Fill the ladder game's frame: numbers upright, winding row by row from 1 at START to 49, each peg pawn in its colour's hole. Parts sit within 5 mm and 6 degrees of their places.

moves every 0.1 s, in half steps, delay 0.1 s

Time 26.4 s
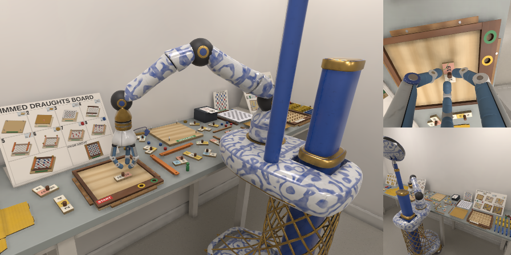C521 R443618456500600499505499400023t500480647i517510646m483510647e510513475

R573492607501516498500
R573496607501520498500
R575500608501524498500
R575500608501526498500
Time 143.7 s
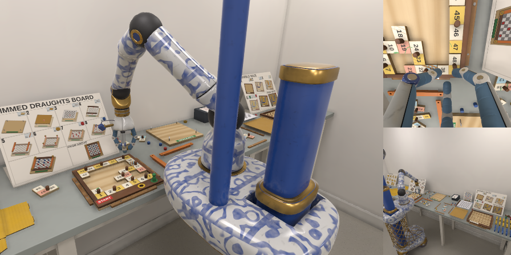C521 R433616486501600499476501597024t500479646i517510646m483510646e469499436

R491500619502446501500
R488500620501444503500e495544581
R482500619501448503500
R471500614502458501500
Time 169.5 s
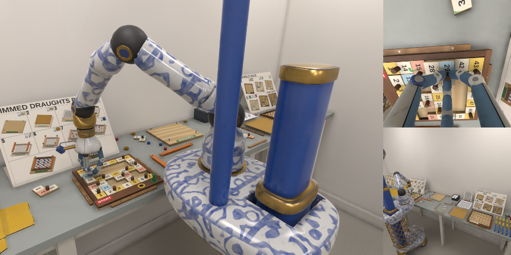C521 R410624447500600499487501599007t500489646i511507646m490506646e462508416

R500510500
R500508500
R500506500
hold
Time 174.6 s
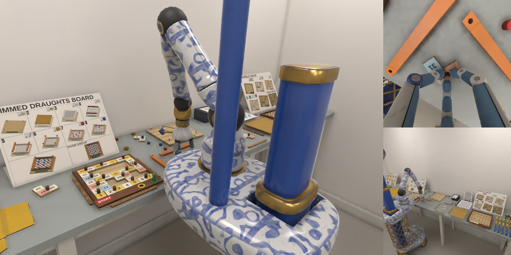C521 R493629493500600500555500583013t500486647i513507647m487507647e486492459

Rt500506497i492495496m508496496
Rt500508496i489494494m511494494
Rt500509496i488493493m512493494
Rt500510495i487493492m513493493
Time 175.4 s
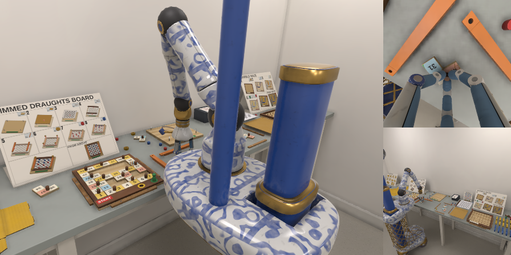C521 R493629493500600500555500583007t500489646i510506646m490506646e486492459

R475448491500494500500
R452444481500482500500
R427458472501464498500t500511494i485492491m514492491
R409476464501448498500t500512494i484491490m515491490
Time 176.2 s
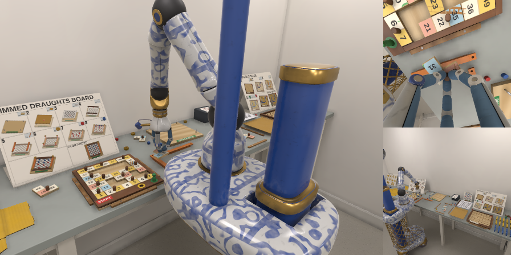C521 R466615481501600500503500600006t500489646i510506646m490506646e483487436

R407500463497432501500
R409498464497432501500
R406498465499432502500
R407500463500432500500
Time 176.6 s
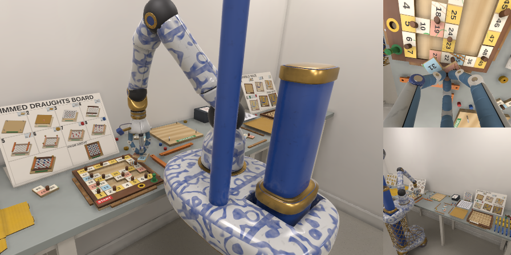C521 R449615474501600500459501591006t500489646i510506646m490506646e479489433

R408500466500434500500i485491491m515492491
R408500466497434501500
R405504462497440501500
R405510462499452502500
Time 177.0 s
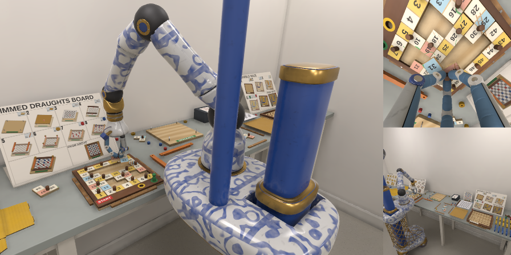C521 R428615465502600500420501559006t500489646i510505646m490506646e473494431

R422524470499470502500
R447534481499486502500
R474532490
R493526497t500511494i486492491m514492491
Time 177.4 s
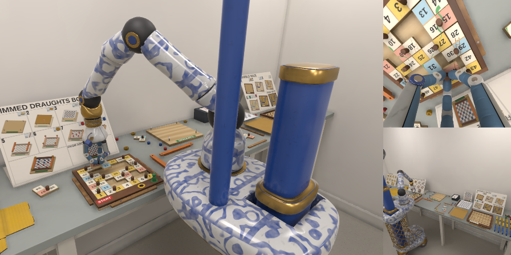C521 R412620459502600500407502537006t500489646i510506646m490506646e465503431

R502514501
hold
R500500500
hold
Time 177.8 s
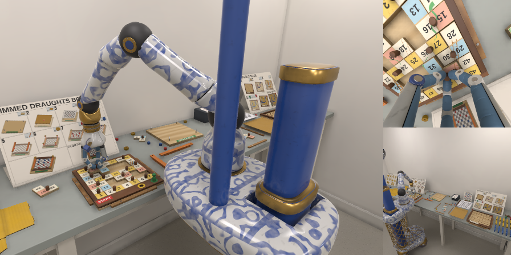C521 R411624458501600500407501537006t500489646i510506646m490506646e463505431

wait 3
R499502502
R499504502
R499504502
R500504500
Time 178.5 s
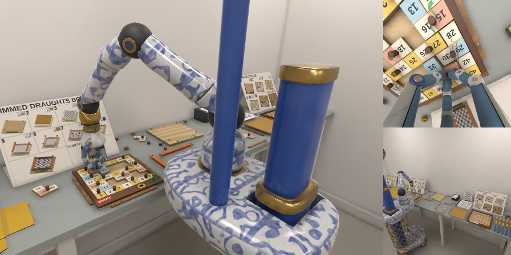C521 R411624458501600500407501537006t500489646i510506646m490506646e463506431

R500506500
R500506500
R500508500
R498510499
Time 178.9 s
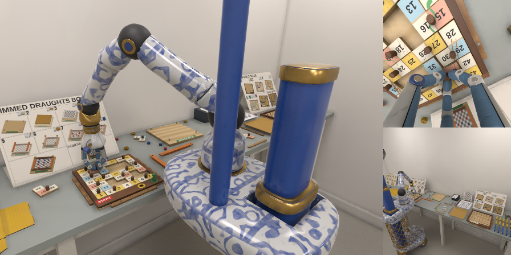C521 R411625458501600500407501537006t500489646i510506646m490506646e462506431

R498508499
R498504499
R501502498
Re498502495
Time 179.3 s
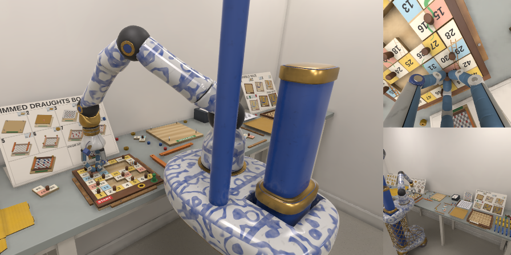C521 R410627458501600500407501537006t500489646i510506646m490506646e461507432

hold
R500500500
Ri485492491m514491491
hold
Rt500509496i489494494m511493494
Rt500503499i496498498m504498498
Rt500499500i501500500m500501500
Rt500499500i501501500m499501500
Rt500498500i502501500m499501500
Rm499501500
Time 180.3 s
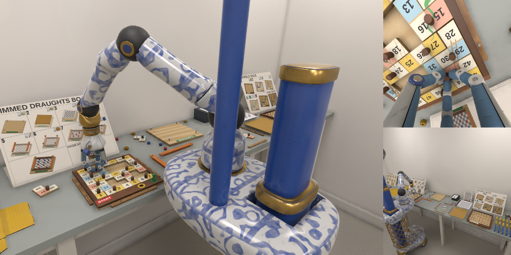C521 R410627458501600500407501537011t500487646i512507646m488507646e461508431

Rt500498499m499501499
hold
R500496500i502501500m498501500
R500482500t500496501i506504500m496502501
R502466505t500495501i506503500m495502501
R510456522
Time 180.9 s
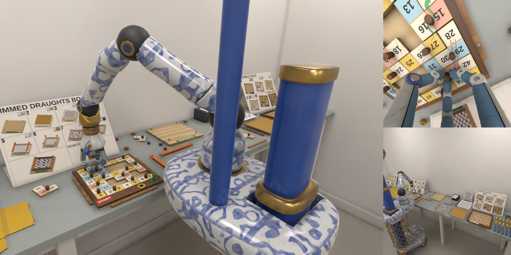C521 R410626458501600500407501537015t500484645i513508646m487508646e462507431

R517454545498498499500
R528466576498492499500
R536480601500490500500
R542492613500488500500
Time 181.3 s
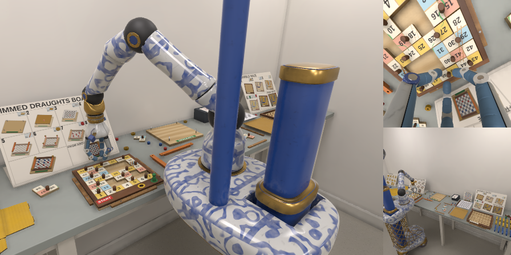C521 R415616471501600499406501534024t500480646i518510646m483510646e467501439

R542498613500486500500e511508560
R543500615502484501500
R542500613502484501500t500499500
R543500611500486500500
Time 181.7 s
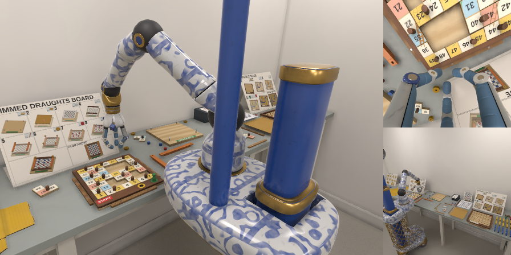C521 R422616493501600500403501525024t500480646i518510646m483510646e469503450

R542500613500486500500
R542500613502484501500
R542500613502486501500
R541502610502488501500
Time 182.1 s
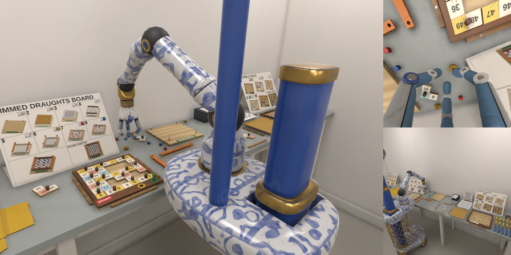C521 R431616517500600499401500514025t500479646i518510646m483510646e473508465

R539506605502490501500
R532508586
R525510568502498501500e507538538
R513516539
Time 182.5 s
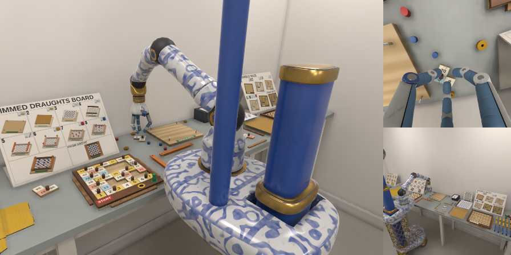C521 R438617539500600499400500507025t500479646i518510646m483510646e477516479

R505518513
R501512503
hold
hold
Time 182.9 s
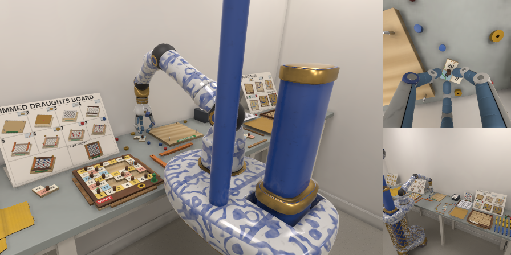C521 R440620545500600500400500506025t500479646i518510646m483510646e477521482

R499500497
hold
hold
hold
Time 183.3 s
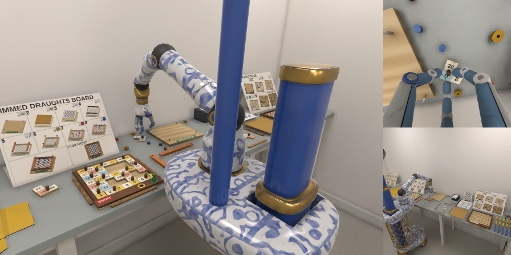C521 R440620544500600500400500506025t500479646i518510646m483510646e477520482

R492500508
R485504515
R489524510
R497540503t500502500i498499500m502499500
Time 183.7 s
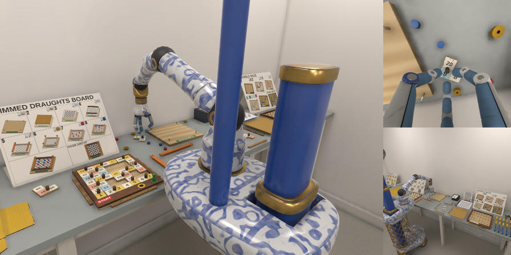C521 R438621546500600500400500506025t500479646i518510646m483510646e476523483

R500536500500500500500t500507500i493496500m504498500
R500528500t500510500i492495500
R499514502t500504500i496498500m504498500
Rt500504500i496498500m504498500
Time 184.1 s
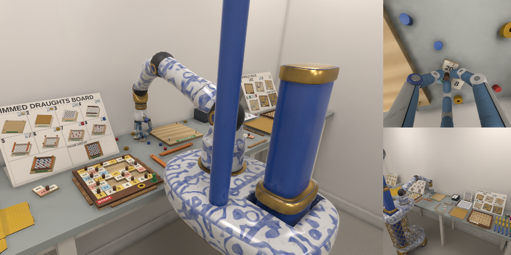C521 R438628546500600500400500506013t500487646i512507647m486508646e475528485

Rm504498500
Rt500503499i495497498m504498498
Rt500510495i487493492m512493492
Rt500515491i481489487m518489487
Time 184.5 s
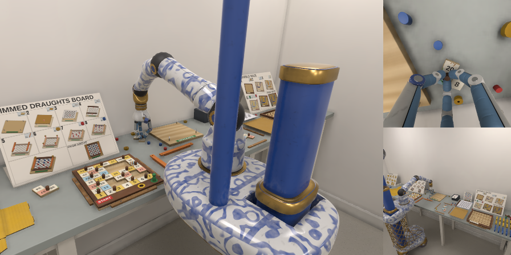C521 R438629546500600500400500506009t500488646i510506647m488507646e475528485

Rt500512493i484491489m515491490
Rt500511494i485492491m514492491
R500496500t500511494i485491490m515491491
R500482500t500512494i484491490m516491490
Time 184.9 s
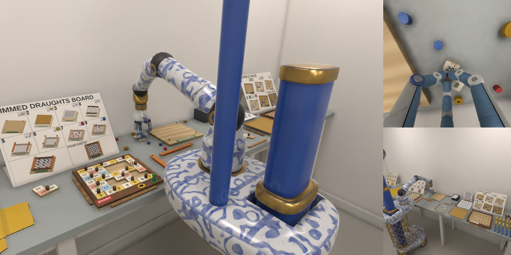C521 R438628546500600500400500506006t500489645i509505645m489506645e475528485

R502464496500502500500
R504448476500510500500
R506440452500520500500
R508452429500540500500
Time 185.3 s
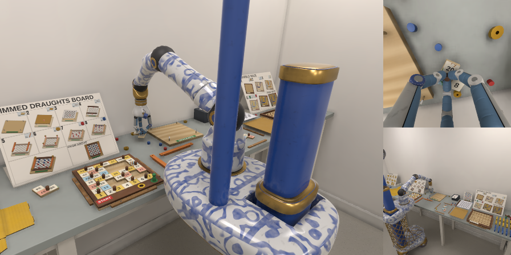C521 R439618541500600500401500514006t500489646i509505645m489506645e476518479

R509472416498558499500i485492491m515492491
R510488415498568499500
R510494419498572499500e485460434
R511496422498574499500
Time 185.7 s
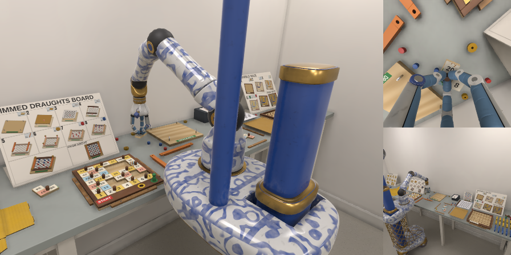C521 R441615526500600500415500552006t500490645i509505646m489506645e475508469

R509498421500574500500
R508500423500572500500
R508500423498572499500
R510500423498572499500t500511494i486492491m514492492
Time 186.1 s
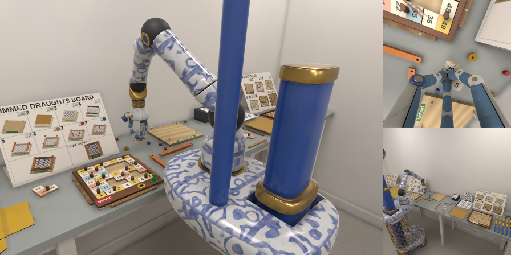C521 R443615509499600500455499589006t500490645i509505646m489506645e473501455

R510500423498572499500
R508498423498572499500
R508498423498574499500e495486432
R508498423498574499500
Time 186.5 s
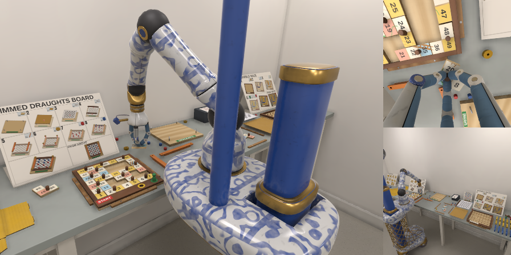C521 R445614492499600500507500600006t500490645i509505646m489506646e473496442

R509500421500574500500
R510500423500572500500
R511502422498572499500
R510506415498566499500
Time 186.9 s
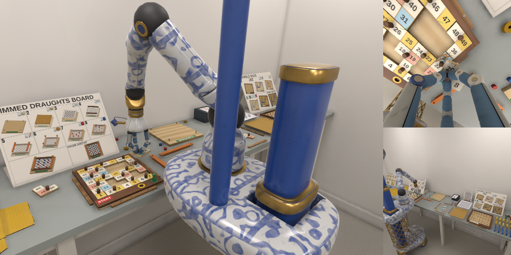C521 R448615473499600500564501577006t500490645i509505646m489506646e475493425

R509510410499556497500
R508520423499536497500
R507532446500516500500
R503532473
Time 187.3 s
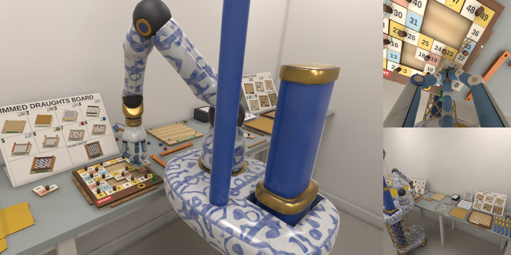C521 R450618458500600500583500556006t500490645i509505646m489506646e477492415

R501524492
R502514501498500499500
R500506500
hold
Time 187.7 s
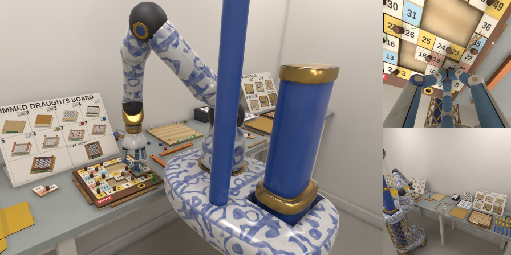C521 R450623456500600499584500555006t500490645i509505646m489506646e474494415

hold
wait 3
R499504502500496500500
R498508504502492501500
R499508502
